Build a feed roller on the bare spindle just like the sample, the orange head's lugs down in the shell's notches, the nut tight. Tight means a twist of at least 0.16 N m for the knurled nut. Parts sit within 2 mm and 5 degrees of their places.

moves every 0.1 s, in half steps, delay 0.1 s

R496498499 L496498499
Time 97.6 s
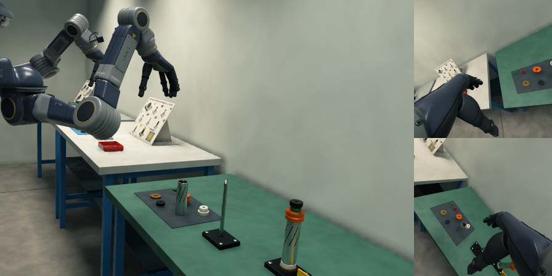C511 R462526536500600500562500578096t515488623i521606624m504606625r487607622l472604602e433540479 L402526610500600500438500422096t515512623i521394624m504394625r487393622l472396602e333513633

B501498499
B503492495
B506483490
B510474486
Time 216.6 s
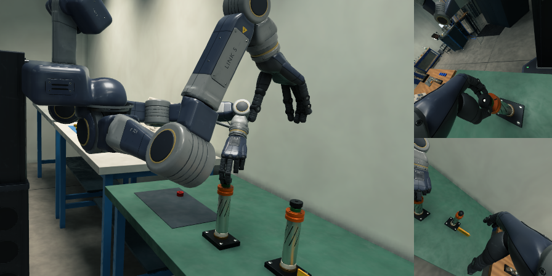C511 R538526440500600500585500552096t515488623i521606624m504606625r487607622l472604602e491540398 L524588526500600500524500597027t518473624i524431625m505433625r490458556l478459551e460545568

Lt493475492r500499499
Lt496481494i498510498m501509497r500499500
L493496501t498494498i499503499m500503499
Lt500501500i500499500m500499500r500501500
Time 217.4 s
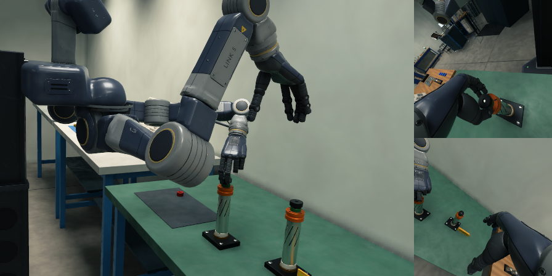C511 R538526441500600500585500552096t515488623i521606624m504606625r487607622l472604602e491540398 L524588526500600501521499598033t518477624i525428625m505429625r490458556l478458551e460545567

L496498501499432498500m501493500r500501506l500501503
L496498501499418498500t497505500m501496500r500501505l501502506
L496498501500406500500l500500503e455500574
L496498498499406498500r500499504l500500503
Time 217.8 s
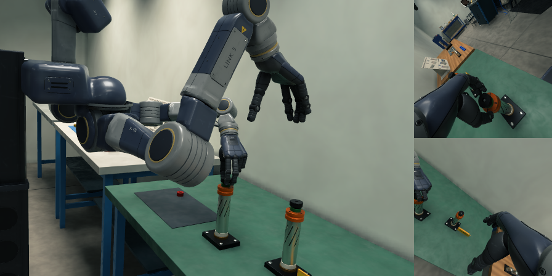C511 R538526441500600500585500552096t515488623i521606624m504606625r487607622l472604602e491540398 L524588526499600501467499594048t516485624i524422625m506422625r490460561l478460556e452549584

L496498498499414498500l500500502
L497496500497446500500r500500502
L497498500497480500500r500500502
Ll501500501
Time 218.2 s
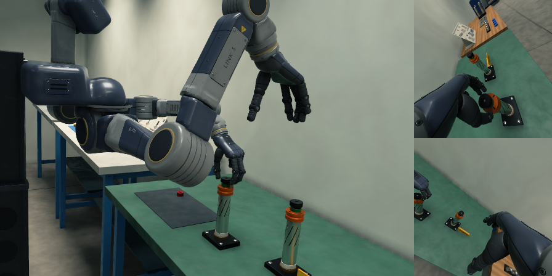C511 R538526440500600500585500552096t515488623i521606624m504606625r487607622l472604602e491540398 L524587526500600500425500567048t515485624i524422625m506422625r490459565l478460558e446544594

Lr500500501
hold
Ll500501501
Lt500497500i500503500m500503500
Lt500495500i500505500m500505500
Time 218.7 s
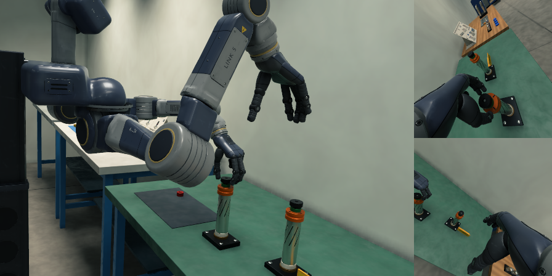C511 R538526441500600500585500552096t515488623i521606624m504606625r487607622l472604602e491540398 L524588526500600500425500566048t515485624i524422625m506422625r490459566l479461560e446544594

Lt500495500m500505500
Lt500496500i500505500m500505500
Lt500496500i500504500m500505500
Lt500496500i500505500m500505500
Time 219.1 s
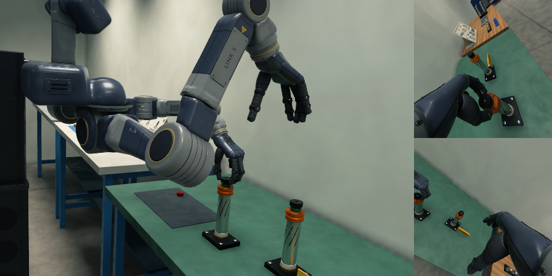C511 R538526441500600500585500552096t515488623i521606624m504606625r487607622l472604602e491540398 L524588526500600500425500566036t515479624i524428625m506428625r490459566l479461560e446545594

Lt500496500i500505500m500505500
Lt500496500i500499500m501500500
Lt500497499i500502499m500502499
Lt501487497i499507498m500507497r500500498l500499498
L496500501500502500500t501478493i498513497m499513495r500500497l501500497
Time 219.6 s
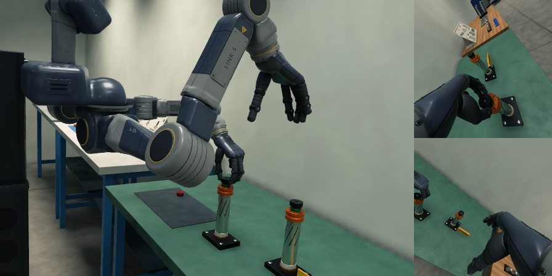C511 R538526441500600500585500552096t515488623i521606624m504606625r487607622l472604602e491540398 L524588526500600500425500566031t516476625i524430625m506430626r490459566l479461560e446544594

L497500500500516500500t502475492i498515497m500514495r500500497l501499497e505504493
L497498500500534500500r500500497l501499497
L496498501500544500500i498514496r500500497
L494498500500544500500t499475492r500500497l500500498
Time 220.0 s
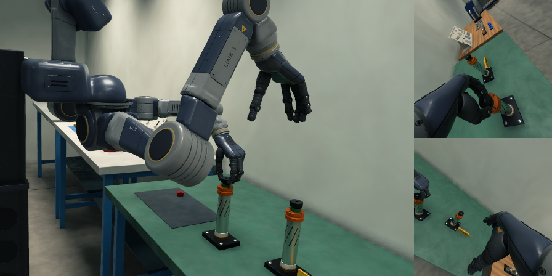C511 R538525441500600500585500552096t515488623i521606624m504606625r487607622l472604602e490540398 L524588526500600500434500575028t518474624i524431626m506432625r490460563l479460556e447546593

L493498498500530500500t496476492r500500497l500500498
Lt493476492i499515496l500500498
Lt491475492r500499497l500499498
hold
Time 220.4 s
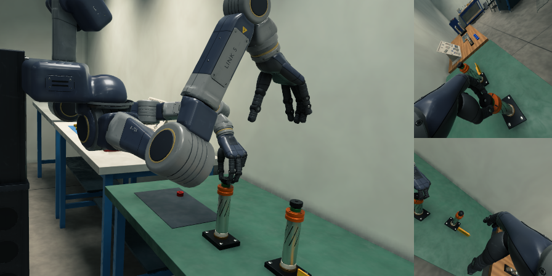C511 R538526441500600500585500552096t515488623i521606624m504606625r487607622l472604602e490540398 L524588526500600500451500587027t522474624i523431625m506433625r490460559l479460554e449548590

Lt496481494i500512497m500509497l500500499
Lt497492498i500504499m500503499r500500501
L493496501t500501500i500499500m500499500r500501501l500501501
Lt500502500i499498500m500498500
L494494500t500503500i499497500m500498500
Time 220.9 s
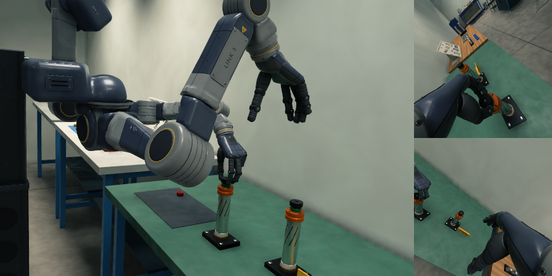C511 R538526441500600500585500552096t515488623i521606624m504606625r487607622l472604602e490540398 L524588526500600500451500587029t522475624i523430625m505432625r490459558l478460552e449548590

Lt500504500i500496500m500497500
L497492503t497511500i500490500m501489500r500500503l501500502
L497480503t495513501i501489500m501485500r500500504
L494464502t495511500m501489500r500501503l500500502
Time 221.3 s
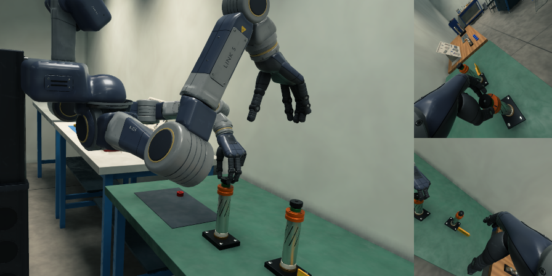C511 R538526441500600500585500552096t515488623i521606624m504606625r487607622l472604602e490540398 L524587526500600500451500587040t521480624i523424626m506426625r490460559l478460554e449548590

L480450504498492501500t496506500m500496500r500500502l500500502
L464444508497482503500r500500502
L448450514496474501500r500500502l500500502e463472546
L437460516494468502500t499500500r500500502e453476552
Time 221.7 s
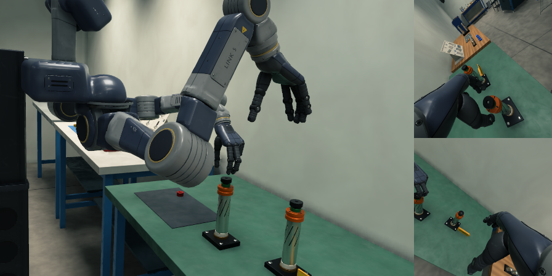C511 R538526441500600500585500552096t515488623i521606624m504606625r487607622l472604602e490540398 L520577527499600499446500584060t516491624i524416626m506416625r490460563l478460556e446544593

L431466518493466504500r500500502l500500502e447480552
L431468518493466504500e444476546
L439474516493468504500e448474538
L451478511494474502500l501501501e460482527
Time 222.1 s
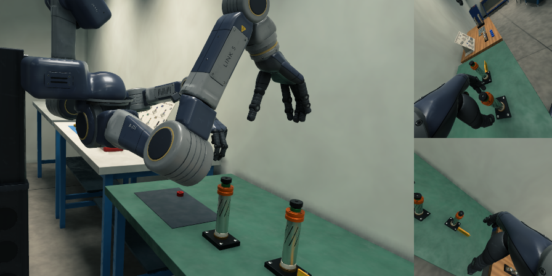C511 R538526441500600500585500552096t515488623i521606624m504606625r487607622l472604602e490540398 L506569530498600494427503568060t515491624i524416626m506416625r490460565l478460558e435538605

L471482507496486501500
L487496503498496501500
L496502501
hold
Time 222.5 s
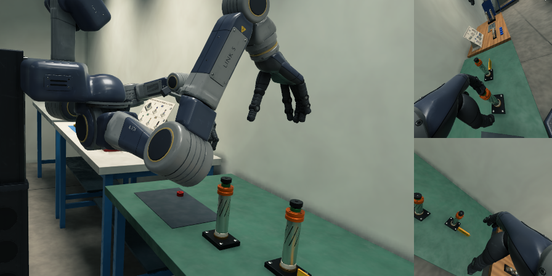C511 R538526441500600500585500552096t515488623i521606624m504606625r487607622l472604602e490540398 L500566532498600490419504558060t515491624i524416626m506416625r490460566l479461559e429535609

hold
hold
hold
hold
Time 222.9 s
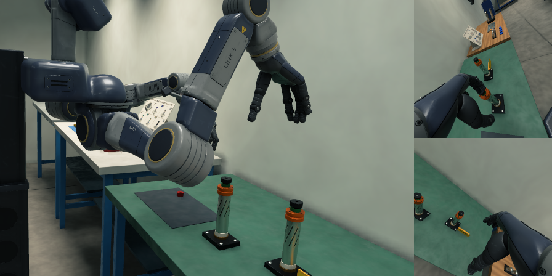C511 R538526441500600500585500552096t515488623i521606624m504606625r487607622l472604602e490540398 L500566532498600491419504558060t515491624i524416626m506416625r491460566l479461559e429535609

hold
hold
hold
hold
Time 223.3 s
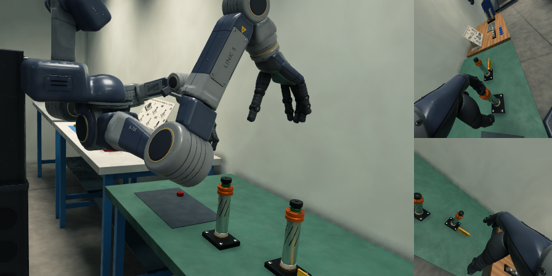C511 R538526441500600500585500552096t515488623i521606624m504606625r487607622l472604602e490540398 L500566532498600491419504559060t515491624i524416626m506416625r491460566l479461559e429535609

hold
hold
hold
hold
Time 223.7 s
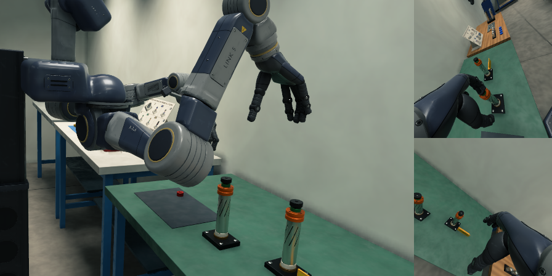C511 R538526441500600500585500552096t515488623i521606624m504606625r487607622l472604602e490540398 L500566532498600491419503559060t515491624i524416626m506416625r491460566l479461559e429535609

done
